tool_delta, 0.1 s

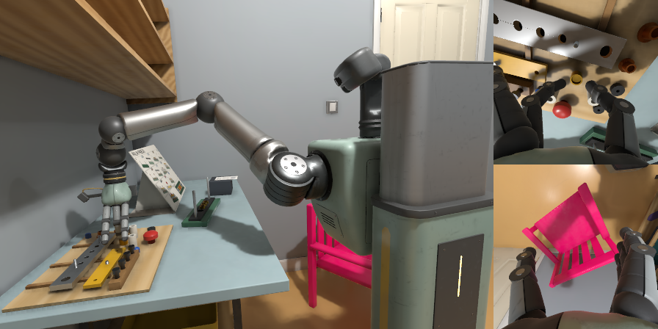R 626 204 1188, 0 100 0, -96 0 -27, 126, tips 0 -75 145, 23 74 147, 0 74 147, -23 74 147. L -389 286 699, 2 100 -6, -33 6 94, 31, tips 0 25 145, 23 -103 129, 0 -23 147, -23 -103 129. Base. Camera 338, -1 15 99, 100 6 0

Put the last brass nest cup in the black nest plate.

R500500500500500500500 L499501507500500500499t500500500i500500500m500500500r500500500 B500500500
